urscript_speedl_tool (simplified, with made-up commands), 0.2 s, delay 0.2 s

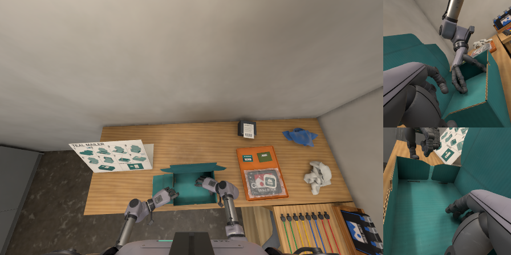R 81 975 -74, -24 94 -23, -83 -8 55, 96, tips 15 -16 121, 26 105 125, 5 106 125, -16 106 121, -40 102 103. L -114 917 -102, 47 85 23, -74 53 -42, 29, tips 16 -16 108, 24 -76 110, 5 -44 74, -11 -40 66, -27 -38 59. Base. Head 0 69. Camera 1793, 0 93 36, 100 0 0

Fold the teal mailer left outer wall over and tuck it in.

right: speedl(in_tool([0.000, 0.000, 0.000, 0.00, 0.00, 0.00]), a=5)
right: rq_move(12)
right: set_thumb([0.000, 0.000, 0.000])
right: set_index([0.000, 0.000, 0.000])
right: set_middle([0.000, 0.000, 0.000])
right: set_ring([0.000, 0.000, 0.000])
right: set_little([0.000, 0.000, 0.000])
left: speedl(in_tool([-0.073, 0.125, -0.044, -0.45, 0.07, 0.33]), a=5)
left: rq_move(180)
left: set_thumb([0.000, 0.000, 0.000])
left: set_index([0.000, 0.000, 0.000])
left: set_middle([0.000, 0.000, 0.000])
left: set_ring([0.000, 0.000, 0.000])
left: set_little([0.000, 0.000, 0.000])
set_base([0.000, 0.000, 0.00])
set_head([0.00, 0.00])
